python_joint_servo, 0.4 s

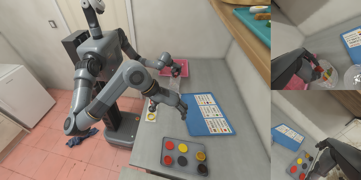R joints 11 66 17 129 67 -93 27, 501 -363 364, 1 1 -100, 100 8 1, 96, tips 17 -13 122, 29 106 123, 6 107 125, -18 107 121. L joints 15 21 -32 111 -10 -103 73, 540 188 120, 0 1 -100, -76 -64 -1, 7, tips 16 -30 123, 25 -63 125, 6 -43 69, -13 -41 62. Torso joints 699. Base. Camera 504 -676 780, -27 67 -69, 96 26 -13
right.servo_j([0.189, 1.149, 0.300, 2.244, 1.170, -1.632, 0.479])
right.gripper.move(0.096)
right.move_thumb(0.017, -0.013, 0.122)
right.move_index(0.029, 0.106, 0.123)
right.move_middle(0.006, 0.107, 0.125)
right.move_ring(-0.018, 0.107, 0.121)
left.servo_j([0.270, 0.369, -0.559, 1.939, -0.181, -1.791, 1.270])
left.gripper.move(0.007)
left.move_thumb(0.016, -0.030, 0.123)
left.move_index(0.025, -0.063, 0.125)
left.move_middle(0.006, -0.043, 0.069)
left.move_ring(-0.013, -0.041, 0.062)
torso.move(0.699)
base.move(0.000, 0.000, 0.000)

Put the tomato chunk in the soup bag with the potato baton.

right.servo_j([0.186, 1.147, 0.301, 2.244, 1.170, -1.630, 0.477])
left.servo_j([0.231, 0.383, -0.596, 1.876, -0.193, -1.696, 1.323])
left.gripper.move(0.005)
left.move_thumb(0.017, -0.030, 0.123)
